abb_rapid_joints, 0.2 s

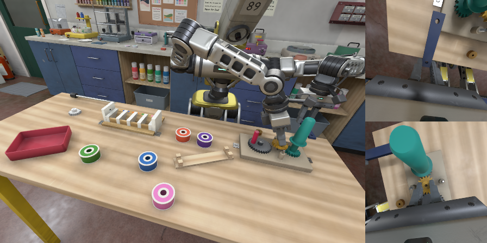R joints 121 -7 -117 79 -45 45 -14, 424 176 66, 6 43 -90, 99 -14 0, 18. L joints -36 102 53 132 108 -96 -137, 299 301 77, 0 0 -100, -14 -99 0, 21. Torso joints 241. Base. Camera 890 -120 411, -83 -7 -56, -12 99 5
T_ROB_R: MoveAbsJ [121.1,-6.8,-117.0,78.8,-44.7,45.0,-14.4], vmax, fine, tool0;
T_ROB_R: g_MoveTo 18.1;
T_ROB_L: MoveAbsJ [-36.0,101.5,53.5,131.7,108.2,-96.2,-137.2], vmax, fine, tool0;
T_ROB_L: g_MoveTo 20.6;
Set_torso [240.8];
Set_base [0.0,0.0,0.0];

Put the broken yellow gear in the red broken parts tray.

T_ROB_R: MoveAbsJ [122.0,-6.0,-116.3,79.1,-44.3,46.1,-14.5], vmax, fine, tool0;
T_ROB_R: g_MoveTo 0.0;
T_ROB_L: g_MoveTo 0.3;
